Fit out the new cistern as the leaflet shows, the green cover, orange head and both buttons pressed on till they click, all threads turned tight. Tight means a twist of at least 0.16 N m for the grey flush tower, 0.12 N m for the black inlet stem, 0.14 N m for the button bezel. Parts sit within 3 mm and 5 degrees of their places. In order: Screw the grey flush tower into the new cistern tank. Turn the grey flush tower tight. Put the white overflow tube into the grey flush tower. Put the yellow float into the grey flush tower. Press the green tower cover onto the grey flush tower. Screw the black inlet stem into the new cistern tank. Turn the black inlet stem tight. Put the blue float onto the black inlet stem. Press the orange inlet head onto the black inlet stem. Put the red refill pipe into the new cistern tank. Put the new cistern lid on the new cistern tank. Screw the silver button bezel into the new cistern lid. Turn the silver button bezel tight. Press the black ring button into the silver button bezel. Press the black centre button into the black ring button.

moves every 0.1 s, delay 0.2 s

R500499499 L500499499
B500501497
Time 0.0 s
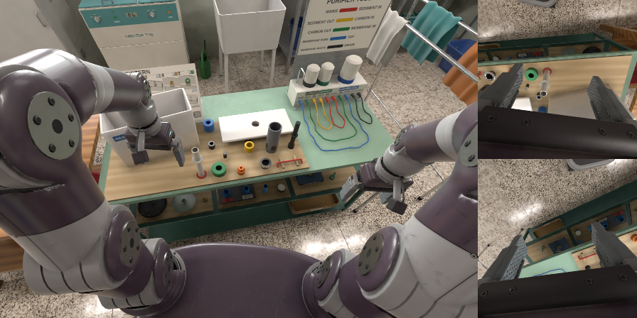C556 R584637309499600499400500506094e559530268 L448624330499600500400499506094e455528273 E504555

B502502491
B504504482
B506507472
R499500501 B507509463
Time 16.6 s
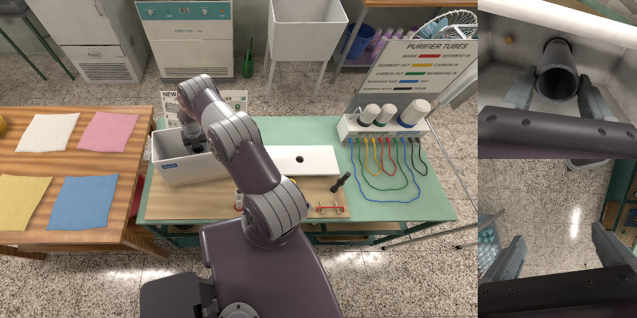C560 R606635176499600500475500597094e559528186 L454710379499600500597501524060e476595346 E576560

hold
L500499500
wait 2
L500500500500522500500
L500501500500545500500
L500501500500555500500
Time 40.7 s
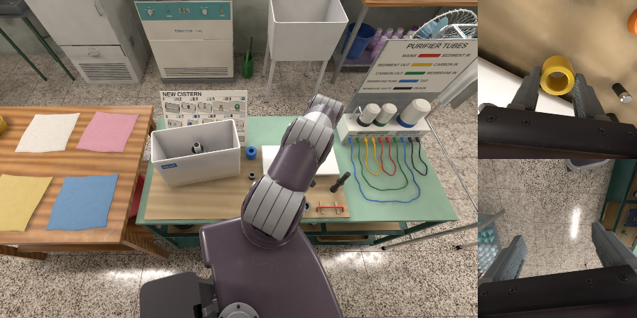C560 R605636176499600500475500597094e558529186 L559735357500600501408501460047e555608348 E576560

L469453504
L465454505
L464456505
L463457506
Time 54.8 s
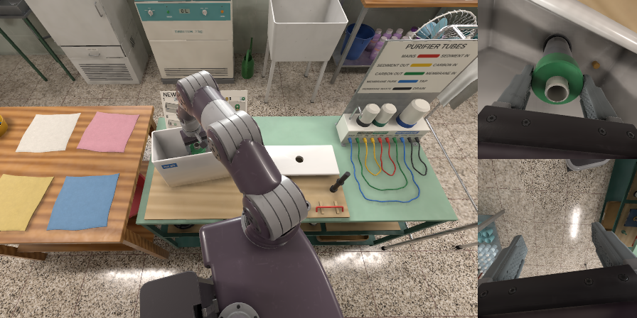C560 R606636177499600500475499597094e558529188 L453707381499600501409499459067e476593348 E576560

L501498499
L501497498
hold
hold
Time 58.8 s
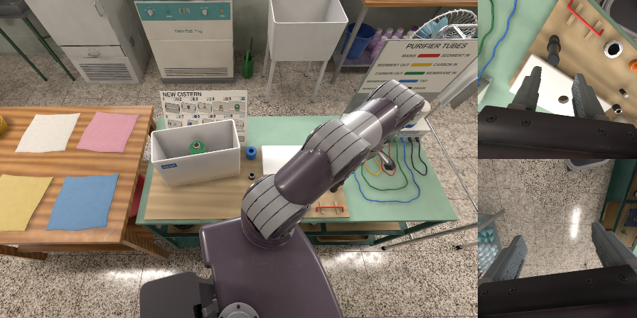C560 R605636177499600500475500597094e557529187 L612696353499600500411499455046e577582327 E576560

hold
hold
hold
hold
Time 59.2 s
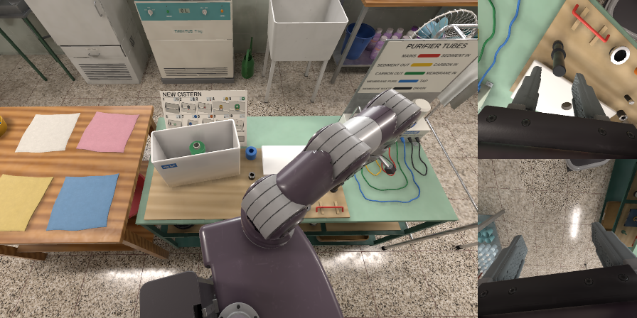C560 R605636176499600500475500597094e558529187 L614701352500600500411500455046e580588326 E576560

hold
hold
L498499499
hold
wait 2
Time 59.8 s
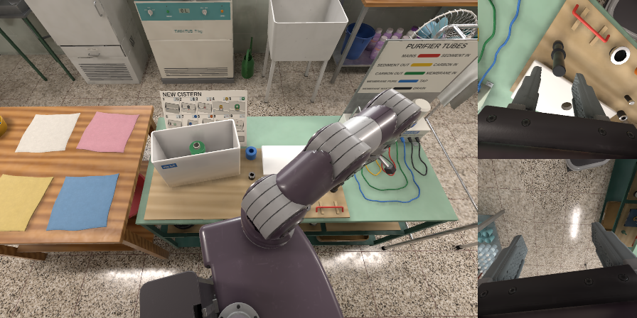C560 R605636176499600500475500597094e558529187 L614701352500600500411500455046e580588326 E576560

L498505500500500499492
L497512500500500499489
L497517500
L498518499501500500500
L498515499
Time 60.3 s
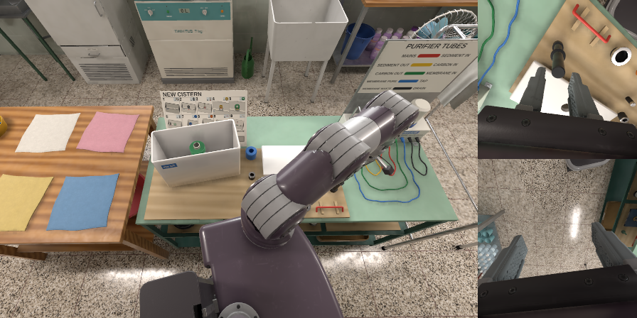C560 R605636177499600500475500597094e558529187 L614703352501600500411500455035e580590327 E576560

L499512499
L499506500
hold
L499499500
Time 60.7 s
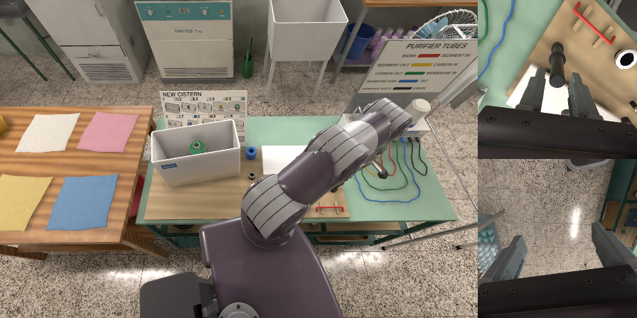C560 R605636176499600500475500597094e558529187 L613711352500600501411500455035e580596327 E576560

hold
L500499499500500500465
hold
hold
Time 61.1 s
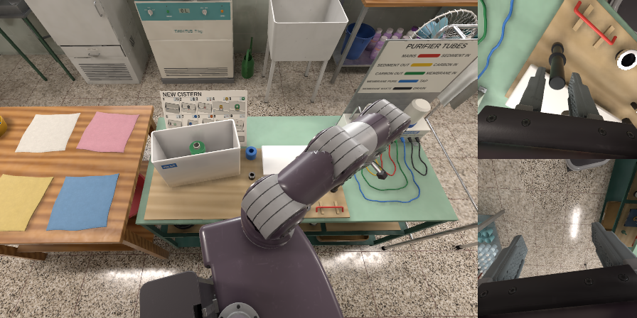C560 R605636176499600500475500597094e558529187 L613711352500600501411501455021e581597327 E576560

hold
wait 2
L499488500
L497476500500499500500
L490464501500496500500
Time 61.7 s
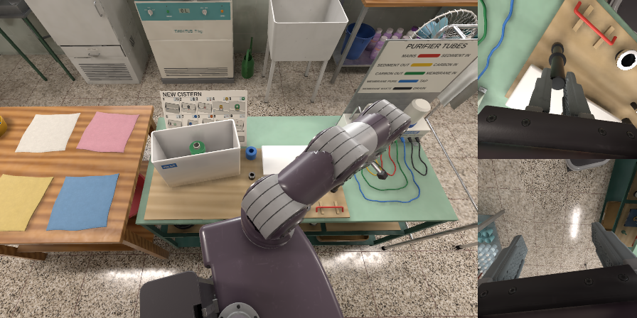C560 R605636176499600500475500597094e558529187 L613709352500600501411501455021e580595327 E576560

L480457502500492500500
L465454505499485500500
L452456508499480501500
L444459509499477501500
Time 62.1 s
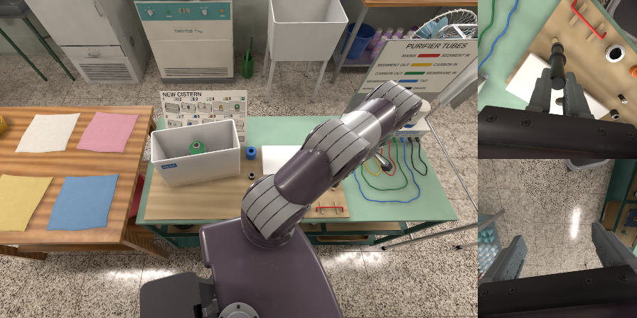C560 R605636177499600500475500597094e557529187 L605693354502600501417502444021e574578328 E576560

L442461510500475501500
L441463509500475501500
L440464509499475501500
L439466510499474501500
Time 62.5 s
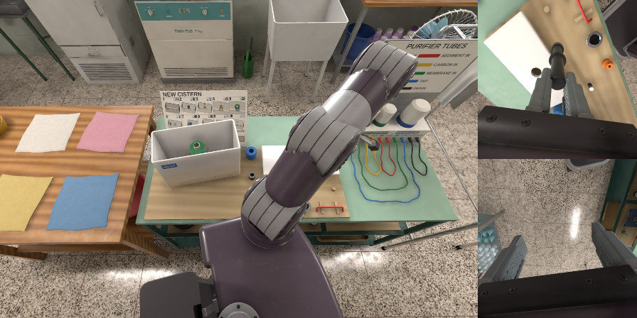C560 R605636176499600500475500597094e558529187 L582676357502600501441502419021e558559328 E576560

L438467510499473502500
L438469510500474502500
L438470510500474501500
L437471509500473501500
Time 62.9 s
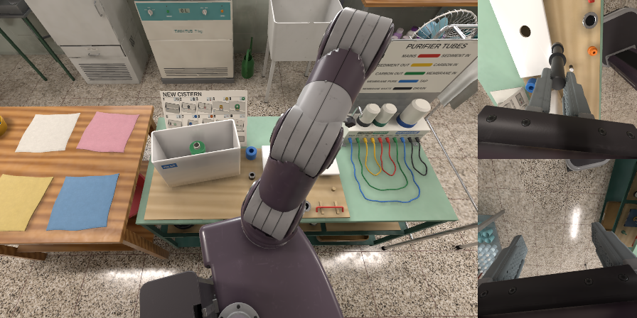C560 R606636177499600500475500597094e558529187 L557663361501600501475501403021e540547326 E576560

L436472509499473501500
L436474510499473501500
L435476510500472501500
L434479510500472502500
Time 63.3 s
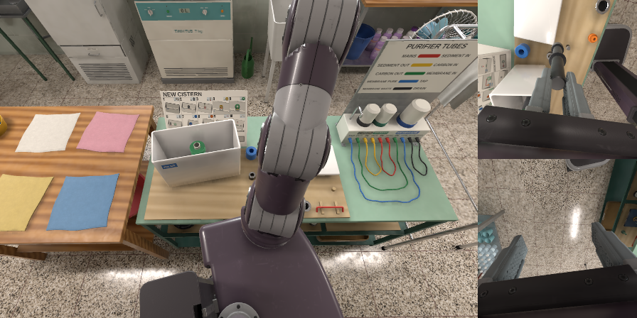C560 R606636177499600500475500597094e558529187 L531651365502600500514500401021e524539322 E576560

L434482509499472502500
L433486509499472501500
L431491509500471501500
L430497508500471502500
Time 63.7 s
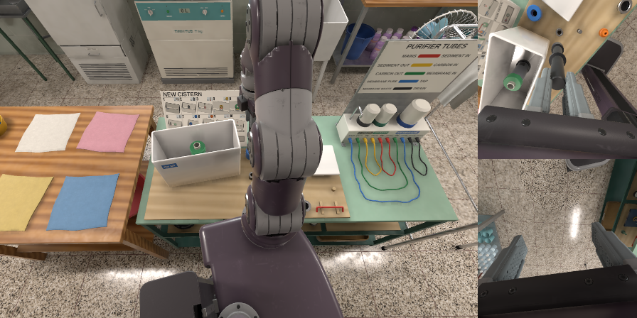C560 R606636177499600500475499597094e558529187 L503644369502600500552499415021e511538320 E576560

L431502507500471502500
L431509505500471501500
L432514503500472501500
L434519500500473502500
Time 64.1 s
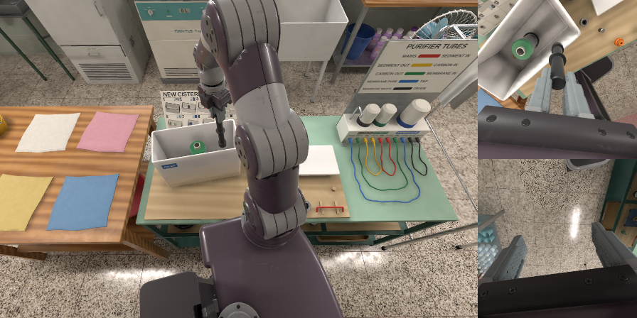C560 R606635177499600500475499597094e559529187 L474645371502600500583499444021e497543324 E576560

L435525498500472502500
L438530496500473501500
L440535496500473501500
L444540496500475502500
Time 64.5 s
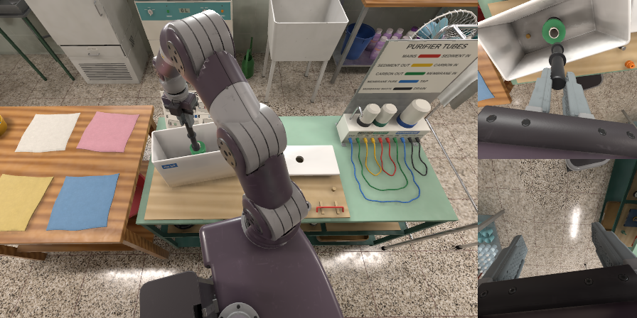C560 R606635177499600500475499597094e559529187 L447655370502600500598498481021e481554328 E576560

L450544496500477502500
L463548496501482502500
L478550498501489502500
L490550499501495501500
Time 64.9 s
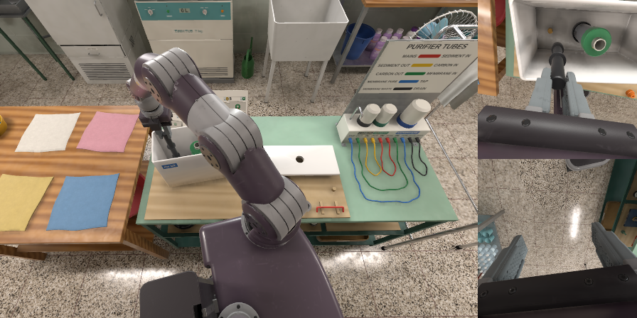C560 R606635177499600500475499597094e559529187 L429671369502600499599499511021e470569331 E576560

L497549499
L501540499
L501527499
L501514499500500501500
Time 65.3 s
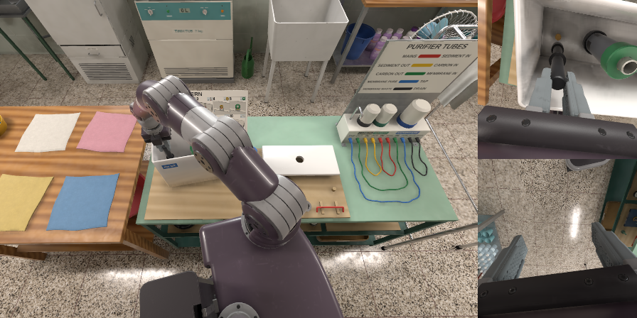C560 R606635176499600500475500597094e559529186 L424693368501600500598499517021e462589333 E576560

hold
hold
hold
hold
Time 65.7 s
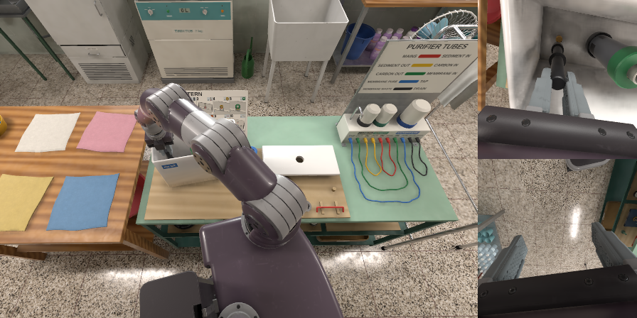C560 R606635176499600500475500597094e559529187 L424697368500600500598500517021e462592334 E576560

hold
L503498499
L503498499
hold
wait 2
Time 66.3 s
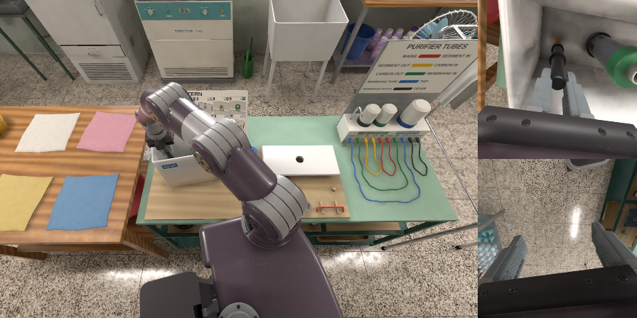C560 R606635176499600500475500597094e559529187 L425697368500600500598500517021e462591334 E576560

L500502503
L500506507
L500507509
L500508508501500501500
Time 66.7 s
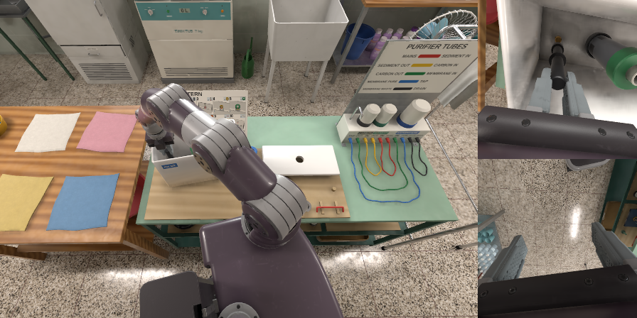C560 R606635177499600500475500597094e559529187 L425698370501600500598499517021e462594335 E576560

L500509505
L501510502
L501510500
L501509500
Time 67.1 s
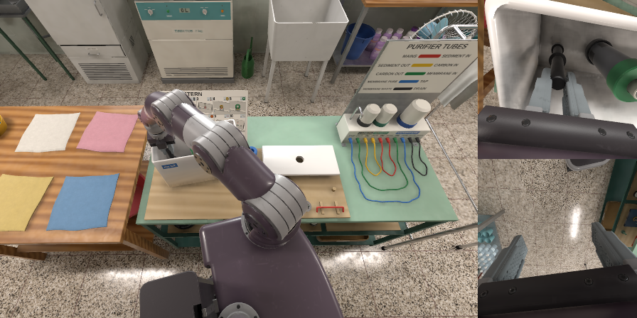C560 R606635176499600500475500597094e559529186 L424703372500600500598500517021e462599336 E576560

L501509500
L501508499
L501504499
hold
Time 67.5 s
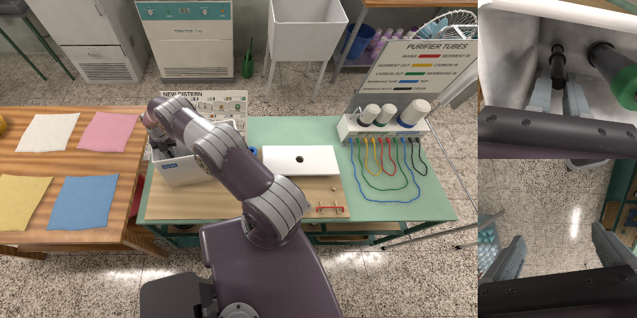C560 R606635176499600500475500597094e559529187 L424707372500600501598500517021e462603336 E576560

hold
hold
L500501499500521500500
L500501499500542501500
L501501499500552501500
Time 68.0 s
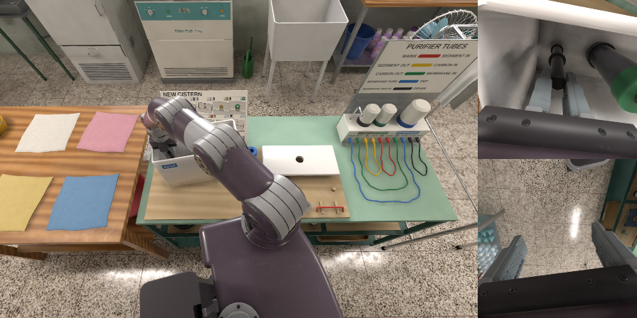C560 R606635177499600500475500597094e559529187 L424707373500600501598500517021e462604336 E576560

L500501499500553501500
L500500499501553501500
L501500499501553501500
L501500499501553501500e499498501
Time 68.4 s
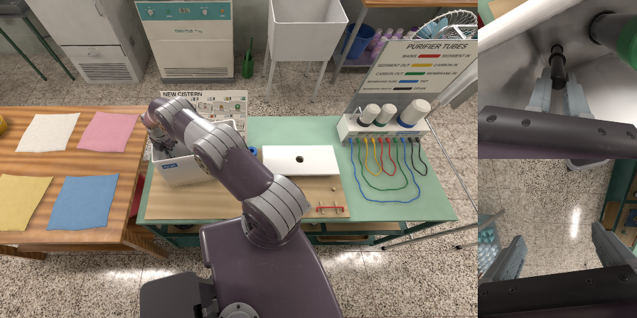C560 R606635177499600500475500597094e559529187 L424707373500600500583500444021e462604337 E576560

L501500498500553501500
L501500498501553501500
L501500498501552501500
L501500498500552501500
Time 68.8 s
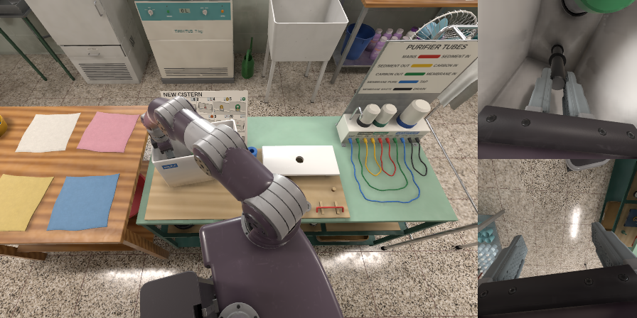C560 R606636176499600500475500597094e559529186 L424708373500600500520500402021e462604337 E576560

L501500498500552501500
L501500498500552501500
L501500498500552501500
L501500498501553501500
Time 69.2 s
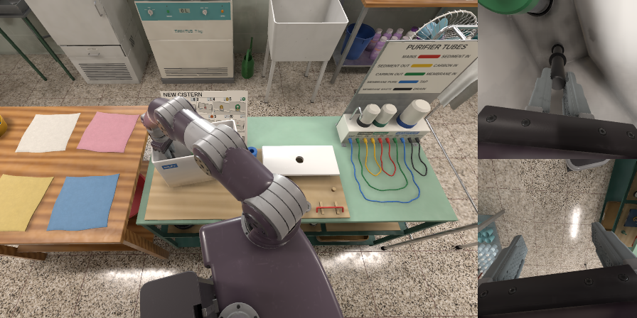C560 R606636176499600500475500597094e559529186 L424708373500600500447500415021e462604336 E576560

L501500498501553501500
L501500497500553501500
L501500497500553501500
L500500497500552501500
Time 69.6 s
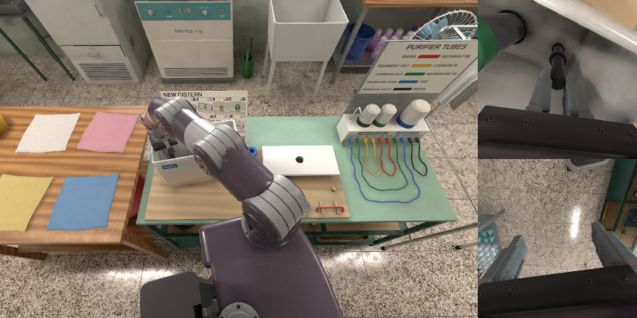C560 R606636176499600500475500597094e559529186 L424708373500600501406500467021e462604336 E576560

L500500497500552501500
L500500497500552501500
L500500497500552501500
L500500498501552502500
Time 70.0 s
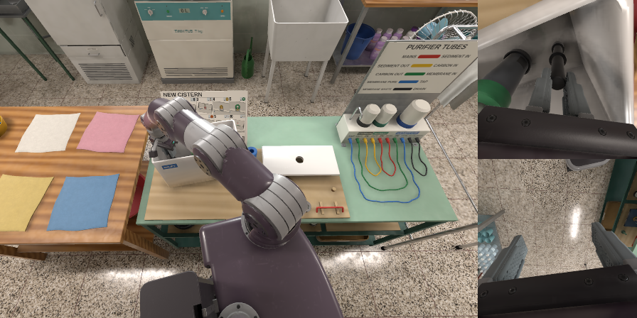C560 R606636176499600500475500597094e559529186 L424708373501600501414500550021e462605336 E576560

L500500498501552502500
L500499498501553501500
L500499498501553501500
L500499498501552501500
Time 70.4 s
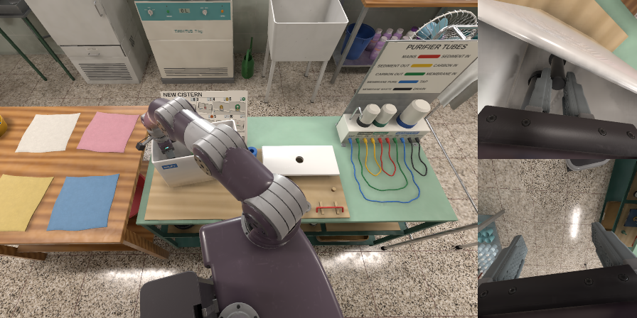C560 R606636176499600500475500597094e559529186 L424708373500600500472500596021e462605336 E576560

L500499498501549501500
L500499498501531501500
L500499498501512501510
hold
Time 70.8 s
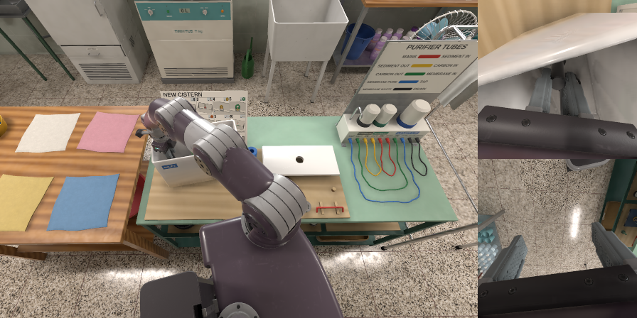C560 R606636176499600500475500597094e559529186 L424708373500600500542500591021e462605336 E576560

L500499499
hold
L501499500500496500500
L501499500500477500500
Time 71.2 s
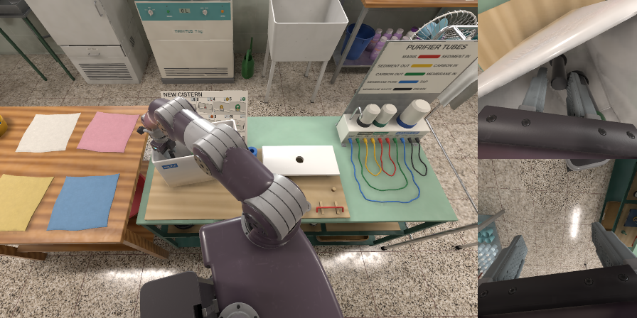C560 R606636176499600500475500597094e559529187 L424708373500600501546499589031e462604336 E576560

L501499499500457500500
L501499499500447500500
L501498499500444499500
L501499499500444499500
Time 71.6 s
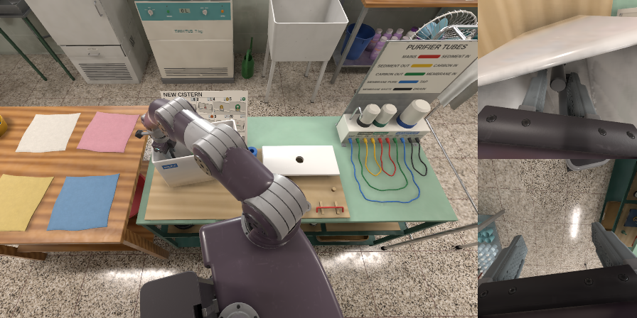C560 R606636176499600500475500597094e559529186 L424708373500600501506499600031e462604336 E576560

L501499499499445500500
L501499499499444500500
Re500501500 L501499500500445500500e498497502
L501499499500444499500
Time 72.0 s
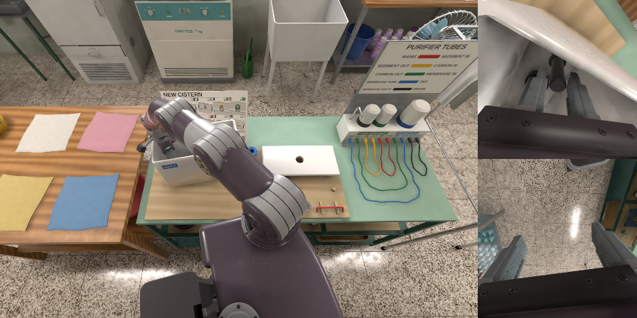C560 R606636177499600500475500597094e559529187 L424708373500600500431499573031e463605336 E576560

L502499499500444499500
L501498499500444500500
L501498499500445500500
L501498500500445499500
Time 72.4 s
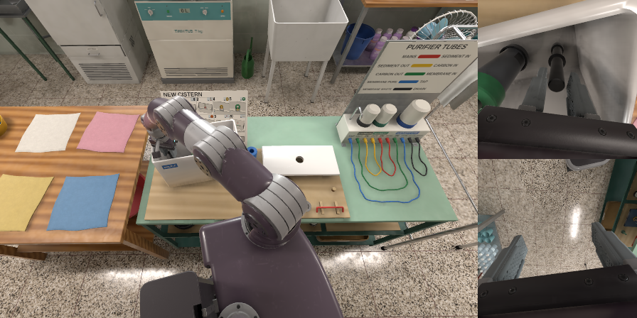C560 R606636176499600500475500597094e559529187 L424708373500600501400500499031e462604337 E576560

L501499500500444499500
L501499499500444499500
L501499499500445500500
L501498499500445500500
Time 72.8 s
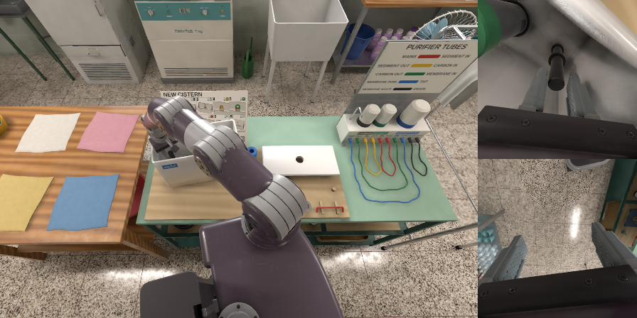C560 R606636176499600500475500597094e559529187 L424708373500600501425500433031e462604337 E576560

L502499499500444499500
L502499499500445499500
L501499499500445500500
L501499500500445500500
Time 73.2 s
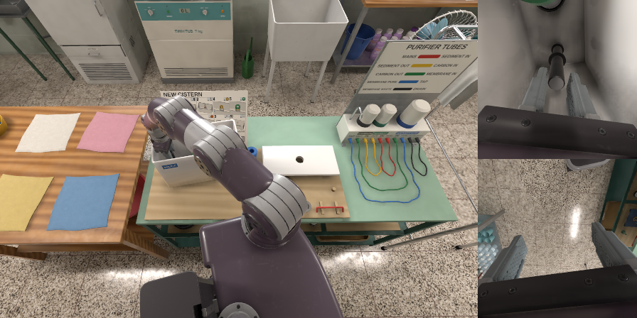C560 R606636176499600500475500597094e559529187 L424708373500600501507501400031e462604337 E576560

L501499499500444499500
L501499499500444499500
L501499499500444500500
L501499499500445500500
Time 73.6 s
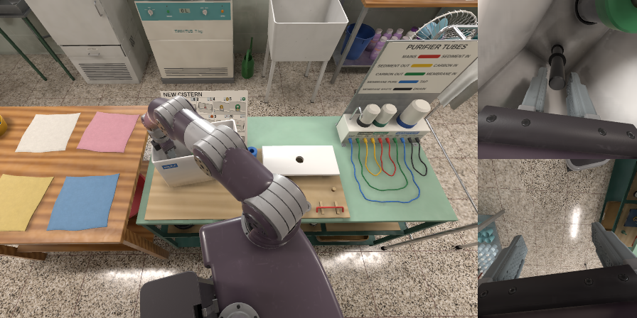C560 R606636176499600500475500597094e559529187 L424708373500600501578500437031e462604337 E576560

L501498499500445500500
L501498500500444499500
L501499500500448499500
L501499499499467500500
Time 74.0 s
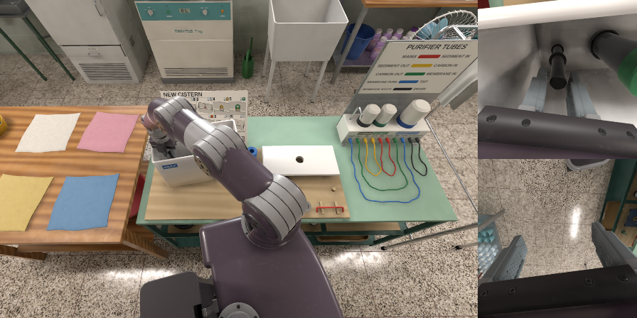C560 R606636176499600500475500597094e559529187 L424708373500600501599500514031e462604337 E576560

hold
hold
hold
L501499500501500500469
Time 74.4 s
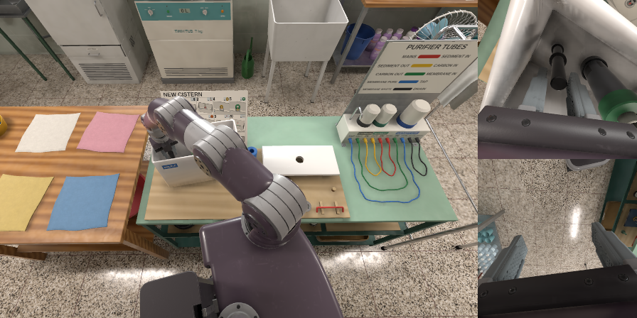C560 R606636176499600500475500597094e559529187 L424708373500600500586500551031e462604337 E576560

hold
L501499499
hold
hold
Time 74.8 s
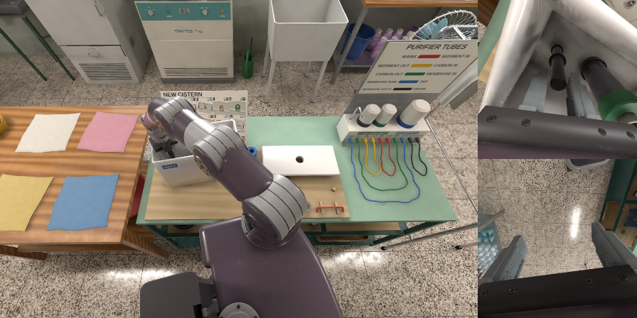C560 R606636176499600500475500597094e559529187 L424708373500600501586500551031e462604337 E576560

hold
hold
hold
hold
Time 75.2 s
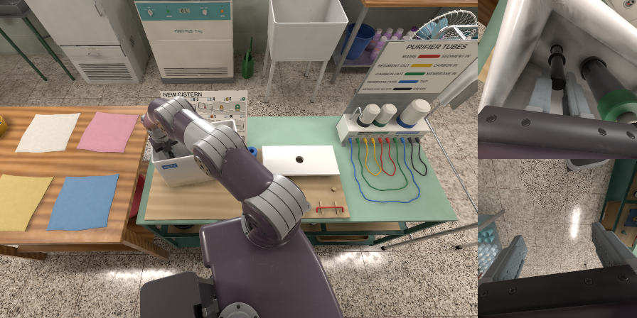C560 R606636176499600500475500597094e559529186 L424708373500600501586499551021e462604336 E576560

hold
L500499499500523501500
L501499499500546501500
L501499499500555501500
L500499499500555501500
L500499499500556501500
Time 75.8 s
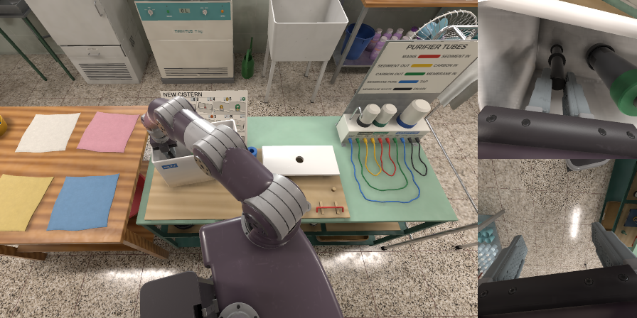C560 R606636176499600500475500597094e559529186 L424708373500600501600500501021e462604337 E576560

L501499499501556501500
L501499499501555501500
L501499499501555501500
L501499499501556501500
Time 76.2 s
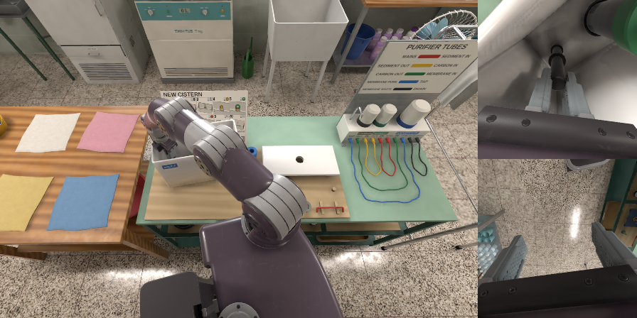C560 R606636176499600500475500597094e559529186 L424708373500600500569500428021e462604336 E576560

L501499499501555501500
L501499499501556501500
L501499499501556501500
L501499498501555501500
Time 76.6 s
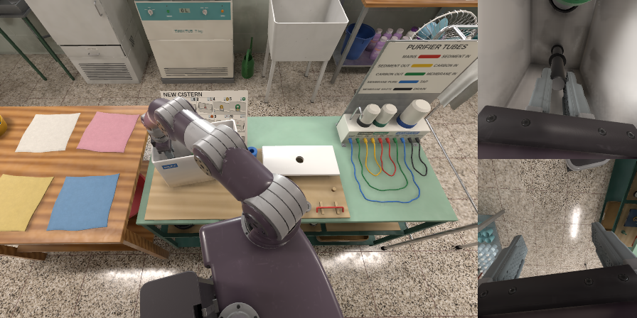C560 R606636176499600500475500597094e559529186 L424708373500600500494500400021e462605336 E576560

L501499498501556501500
L501499498501556501500
L501499498501556501500
L501499498501556501500
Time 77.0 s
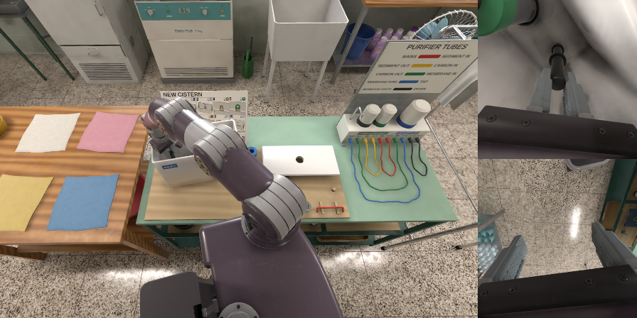C560 R606636176499600500475500597094e559529186 L424708373500600500424500436021e462605336 E576560

L501499498501555501500
L501499498500555501500
L501499498500556501500
L501499498500556501500
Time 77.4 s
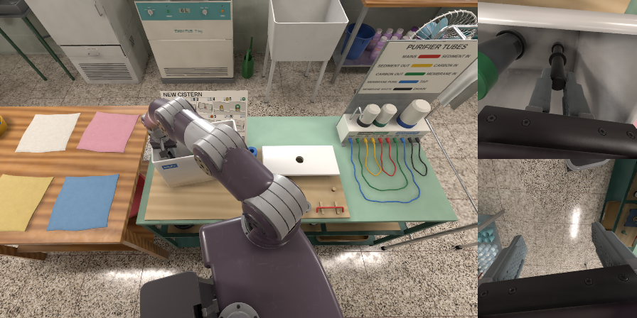C560 R606636176499600500475500597094e559529186 L424708373500600501401500511021e462605336 E576560

L500499498500555501500
L500499498501555501500
L500499498501556501500
L500499498501556501500
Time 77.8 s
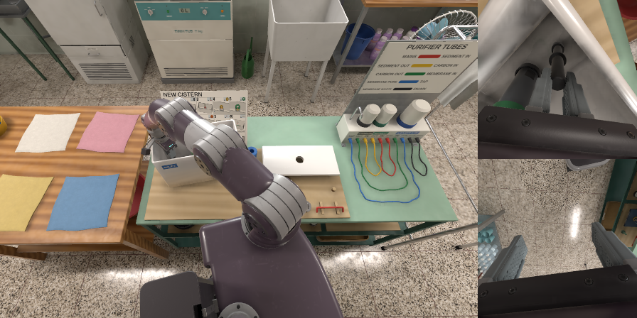C560 R606636176499600500475500597094e559529186 L424708373500600500433500574021e462605336 E576560

L500499498501556501500
L500499498501555501500
L500499499501552501500
L500499499501533501500
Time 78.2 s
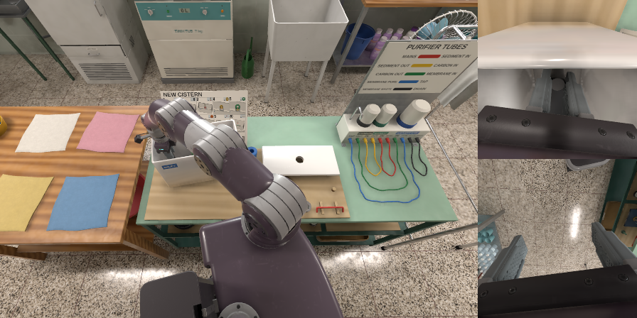C560 R606636176499600500475500597094e559529186 L424708373501600500518500598021e462605336 E576560

L500499499501512501510
hold
hold
hold
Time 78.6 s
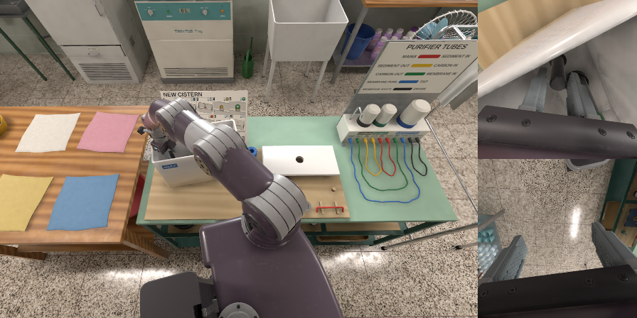C560 R606636176499600500475500597094e559529187 L424709373500600500546500589031e462605336 E576560

L501498500501496500500
L501498499500478500500
L501499499500457500500
Re500501500 L501499499500446500500e498497502
